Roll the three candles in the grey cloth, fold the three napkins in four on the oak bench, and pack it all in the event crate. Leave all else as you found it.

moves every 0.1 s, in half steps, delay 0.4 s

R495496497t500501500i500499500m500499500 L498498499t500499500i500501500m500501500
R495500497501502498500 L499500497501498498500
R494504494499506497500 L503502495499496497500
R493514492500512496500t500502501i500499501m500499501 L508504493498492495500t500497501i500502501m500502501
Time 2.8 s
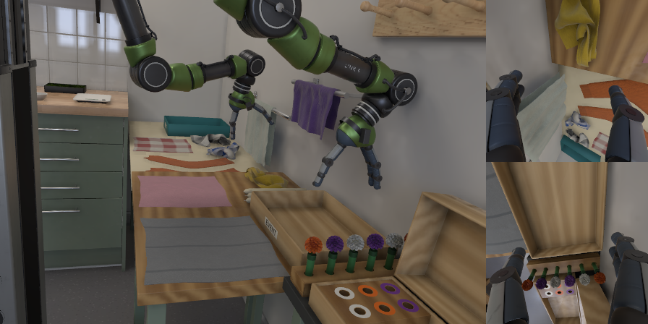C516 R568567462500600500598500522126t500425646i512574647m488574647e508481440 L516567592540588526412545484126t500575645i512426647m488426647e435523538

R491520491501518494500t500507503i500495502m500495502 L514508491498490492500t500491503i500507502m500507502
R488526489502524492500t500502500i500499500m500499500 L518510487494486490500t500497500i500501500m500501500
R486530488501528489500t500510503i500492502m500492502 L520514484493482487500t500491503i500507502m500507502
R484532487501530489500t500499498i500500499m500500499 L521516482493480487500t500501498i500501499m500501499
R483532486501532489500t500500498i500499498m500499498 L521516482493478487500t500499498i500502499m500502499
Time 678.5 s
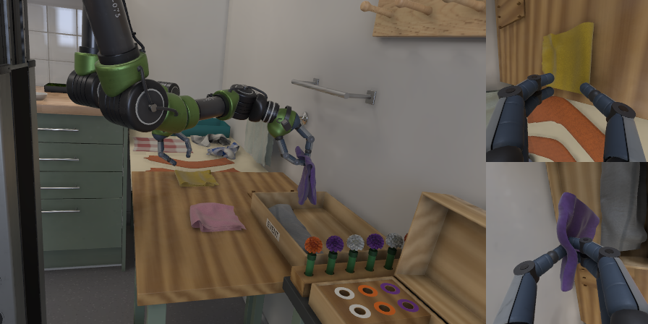C516 R550567502560579487420558485000t500493643i512508645m488509646e449530438 L456597579557580483418554481039t500529646i512472647m488473646e402535513

R546514504
R543518505503498499500
R541524504
R537530504504498497500
R535530503504498497500
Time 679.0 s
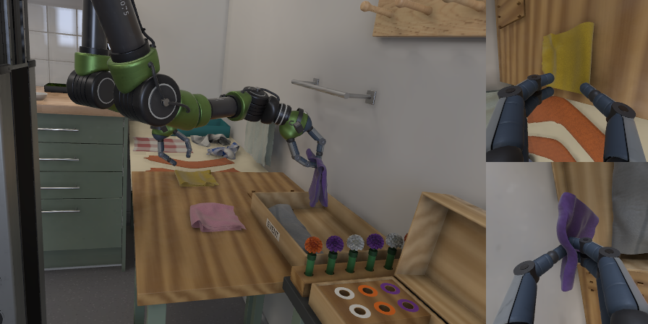C516 R559568503559579486420558485000t500493643i512508645m488509646e455527442 L456597579557580483418554481039t500529646i512472647m488473646e402535513

R530532503502498496500
R529530504503498495500
R527530505
R523530503503500495500
R517528502
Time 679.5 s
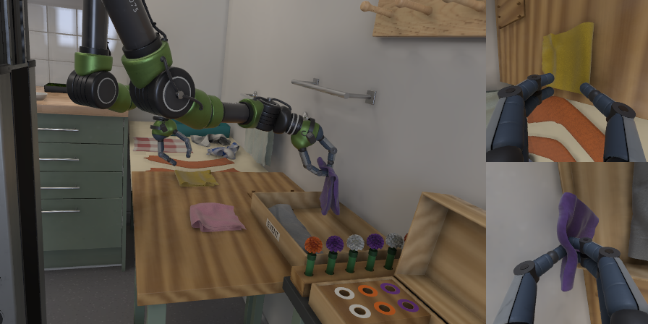C516 R568575505560579488420559486000t500493643i512508645m488509646e461524447 L456597579557580483418554481039t500529646i512472647m488473646e402535513

R507530499
R499526497
R489528494499500502500
R485528494
R480528494500500504500
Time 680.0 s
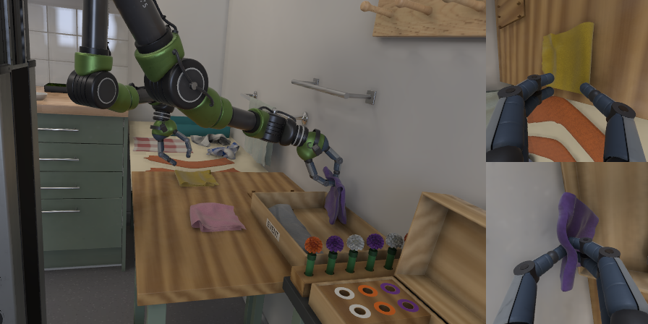C516 R573582506563577490422562486000t500493643i512508645m488509646e467519451 L456597579557580483418554481039t500529646i512472647m488473646e402535513

R479528493499500506500
R475526491498500508500
R472526492497500510500
R472526492497500510500
R472526492499500511500
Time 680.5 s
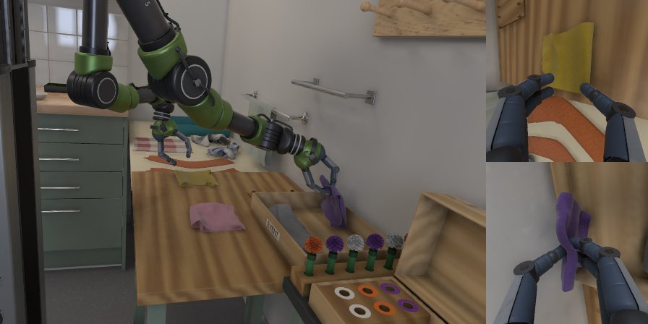C516 R571588506562578489421560486000t500493643i512508645m488509646e469518453 L456597579557580483418554481039t500529646i512472647m488473646e402535513

R471526491499500511500
R471524491499500511500
R471522491496500512500
R471522491496500512500
R470520493498500512500
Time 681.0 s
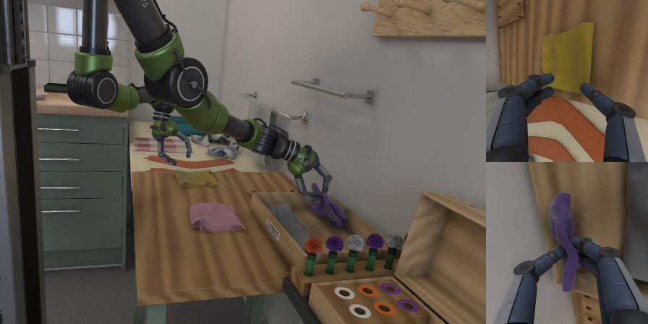C516 R565594504556582488417554485000t500494643i512508645m488509646e467519452 L456597579557580483418554481039t500529646i512472647m488473646e402535513

R472518492498500512500
R474514493498500512500
R477512492499500511500
R482508495498500508500
R487506495499500506500
